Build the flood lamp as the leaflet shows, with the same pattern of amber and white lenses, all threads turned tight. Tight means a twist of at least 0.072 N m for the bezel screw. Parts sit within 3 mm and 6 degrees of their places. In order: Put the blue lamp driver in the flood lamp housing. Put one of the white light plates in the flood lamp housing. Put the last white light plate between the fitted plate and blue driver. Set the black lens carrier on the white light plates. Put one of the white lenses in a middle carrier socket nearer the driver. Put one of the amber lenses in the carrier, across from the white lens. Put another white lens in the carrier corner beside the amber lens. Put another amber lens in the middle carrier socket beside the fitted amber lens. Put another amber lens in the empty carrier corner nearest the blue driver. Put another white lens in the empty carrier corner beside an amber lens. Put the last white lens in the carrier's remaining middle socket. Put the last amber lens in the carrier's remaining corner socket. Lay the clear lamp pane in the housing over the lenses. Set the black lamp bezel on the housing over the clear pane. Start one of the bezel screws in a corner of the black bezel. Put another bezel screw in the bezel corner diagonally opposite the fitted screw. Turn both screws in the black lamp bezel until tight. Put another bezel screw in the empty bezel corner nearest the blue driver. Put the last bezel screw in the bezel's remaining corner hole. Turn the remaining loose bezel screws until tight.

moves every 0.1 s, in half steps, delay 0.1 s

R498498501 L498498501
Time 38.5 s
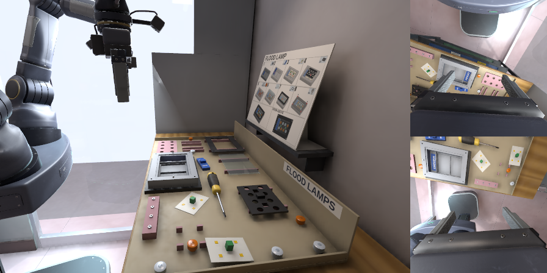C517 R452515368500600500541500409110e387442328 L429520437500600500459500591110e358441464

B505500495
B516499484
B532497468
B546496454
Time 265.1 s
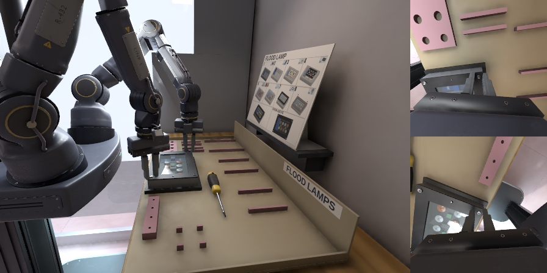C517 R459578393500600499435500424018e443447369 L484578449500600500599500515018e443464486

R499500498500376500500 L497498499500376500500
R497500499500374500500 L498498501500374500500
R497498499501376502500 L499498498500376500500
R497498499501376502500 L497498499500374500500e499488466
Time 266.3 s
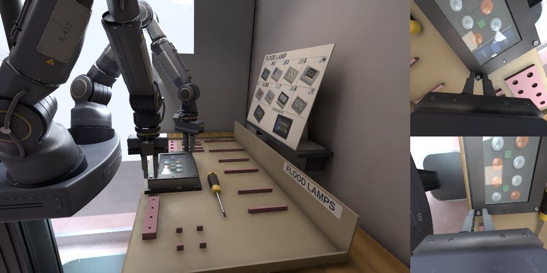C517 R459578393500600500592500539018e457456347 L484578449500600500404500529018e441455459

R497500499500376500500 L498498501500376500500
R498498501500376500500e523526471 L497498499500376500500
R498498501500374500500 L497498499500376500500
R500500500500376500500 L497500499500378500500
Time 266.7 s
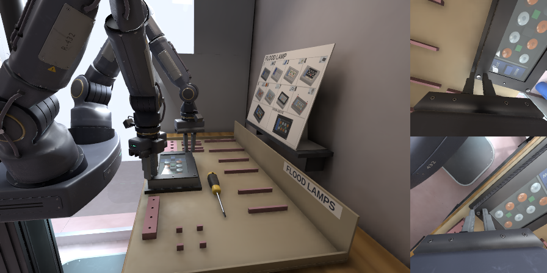C517 R459578393500600500528500596018e461461342 L484578449500600500417500444018e440454449

R497500499500378500482 L498498501500380500482e498506453
R497500499500402500500 L498498501500402500500
R498498501500426500500 L498498501500426500500
R498498501500460500500 L498500501500462500500
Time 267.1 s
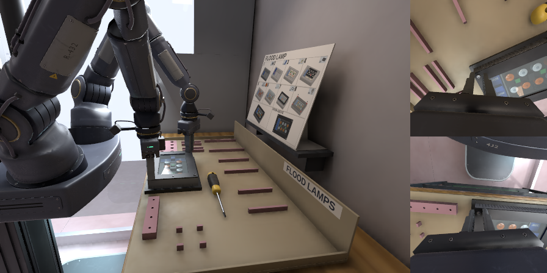C517 R459578393500600500455500589010e464464338 L484578449500600500478500403009e440455440

L498500501500486500500
hold
hold
hold
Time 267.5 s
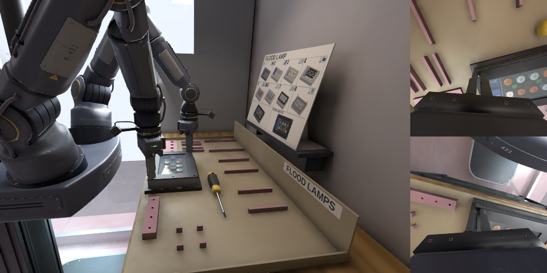C517 R459578393500600500452500588007e464465338 L484578449500600500480500402007e440455439

R496500502500500500500
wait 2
R496500502500524500500 L498500501500524500500
R496500502500554500500 L498500501500554500500
R496500502500588500500 L498500501500588500500
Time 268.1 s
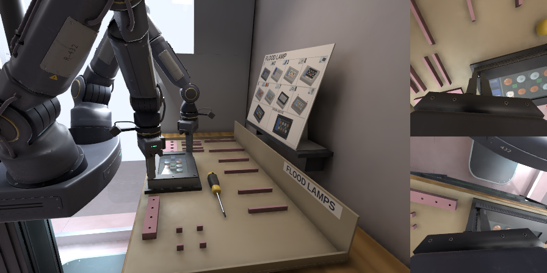C517 R459578393500600500462500592007e463464339 L484578449500600500469500405007e440455441

R496500502500610500500 L498500501500610500500
R496500502500624500500e487482521 L497500499499624498500
R496500502500628500500 L497500499498628501500
R496500502500630500500 L497500499498626501500e506502562
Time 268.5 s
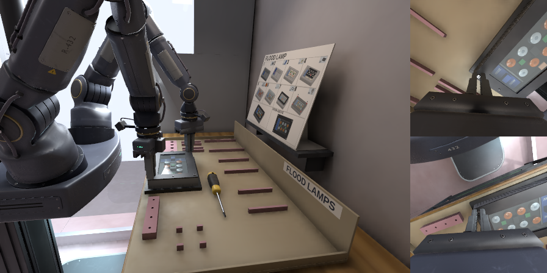C517 R459578393500600500536500593007e460460343 L484578449500600500411501453007e440454451

R497500503500630500500 L497500499498626501500
R497500503500626500500 L497500499498624501500
R499500503500628500500 L497500499500626500500
R499500503502628499500 L497500499500626500500
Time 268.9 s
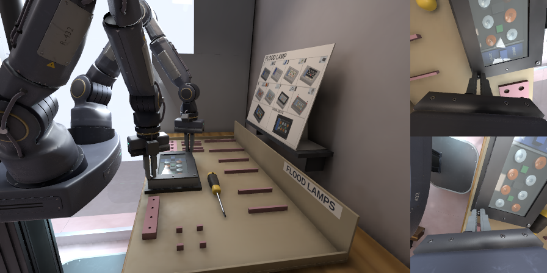C517 R459578393500600499595500530007e456455349 L484578449500600500408500540007e441455462

R499500503502628499500 L497500499500626500500
R499500503502628499500 L497500499498626501500
R499500503500628500500 L497500499498626501500
R499500503500628500500e481486532 L497500499500626500500
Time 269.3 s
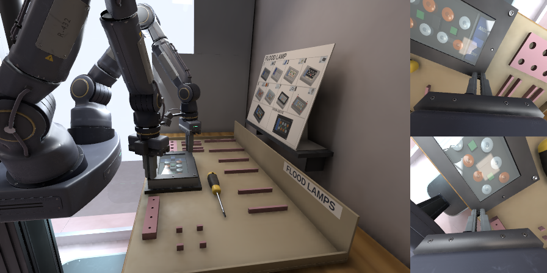C517 R459578393500600500582500443007e452451355 L484578449500600500475500597007e442457471

R499500503499626498500 L497500499500624500500
R499500503501626497500 L498500501500624500500
R499500503501624497500 L498500501500624500500
R499500503502626499500 L498500501500626500500e506524547
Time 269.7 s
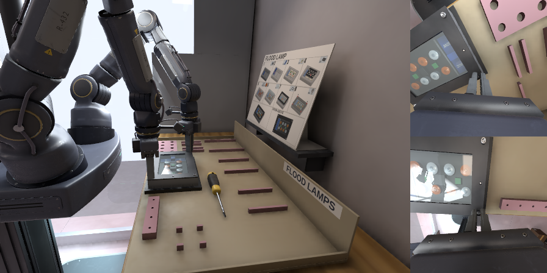C517 R459578393500600500508500400007e447448362 L484578449500600500559500581007e443460480

R498500501500626500500 L498500501500626500500
R498500501500626500500e479494532 L498500501500624500500
R498500501500628500500 L498500501500626500500
R498500501500626500500 L498500501500624500500
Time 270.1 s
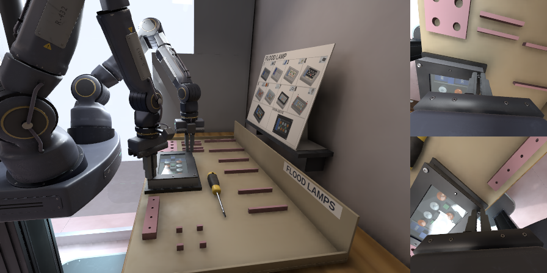C517 R459578393500600500420499441007e442447369 L484578449500600500600500494007e443465488

R498500501499626498500 L498500501500626500500
R498500501499626498500 L498500501500626500500
R498500501499622498510 L498500501500622500510
R498500501502600499500e485500526 L498500501500602500500
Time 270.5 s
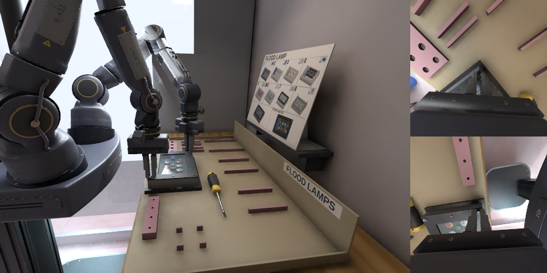C517 R459578393500600499403500525007e436446378 L484578449500600500559500419007e444470494

R498500501502570499500 L498500501500572500500
R498500501500516500500e494500511 L498500501500518500500
R498500501500462500500 L498500501500464500500
R497500499500416500500 L499500498499418498500
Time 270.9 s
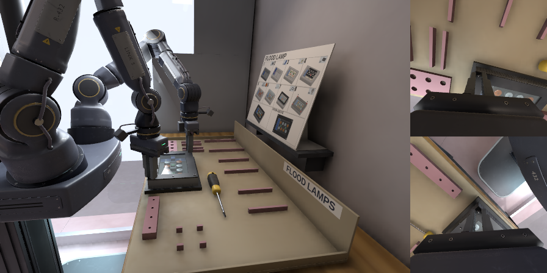C517 R459578394500600500411500546017e435446380 L484578449500600500538500407017e444471496

R498498496500390500500 L498498496500390500500
R499498498500378500500 L497498497500376500500e499480472
R499498498500374500500 L497498499500374500500
R497500499500376500500 L497498499500376500500
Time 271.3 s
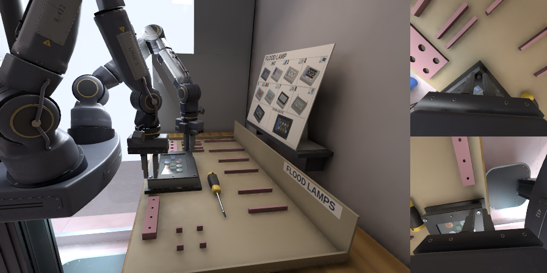C517 R459578393500600500404500471017e439446373 L484578449500600499592500460017e444467490

R497500499500374500500 L499498498500374500500
R499498498500378500500 L499500498500376500500
R499498498500374500500 L499498498500372500500
R498500501500374500500e533512458 L497498499500374500500
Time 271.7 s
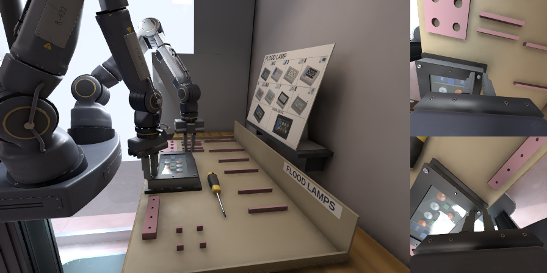C517 R459578393500600500462500407017e444447366 L484578449500600500589500546017e443462482

R498500501500374500500 L498498501501374502500
R500498500500378500500 L498498501501376502500
R497498499500376500500 L499498498500374500500
R497500499500376500500 L497500499500376500500
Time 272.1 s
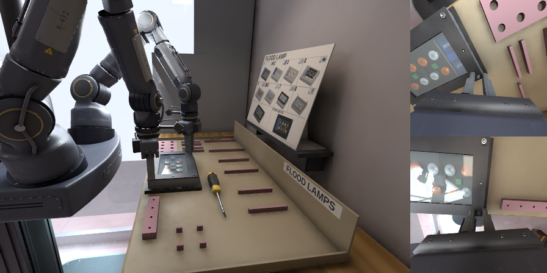C517 R459578393500600500549500413017e450450358 L484578449500600500519500598017e442458474

R497500499500374500500 L497500499500374500500e499488461
R497500499498374501500 L498498501500374500500
R498498501500376500500 L498498501500376500500
R498498501500374500500 L497498499500376500500
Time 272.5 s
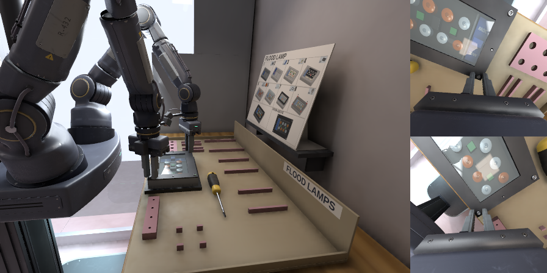C517 R459578393500600500599500483017e455453351 L484578449500600500436500576017e442456465

R499500498500374500500 L499498498500374500500
R497500499500374500500 L499498498500374500500
R498498501500374500500 L498500501500374500500
R498498501500374500500 L498500501500376500500
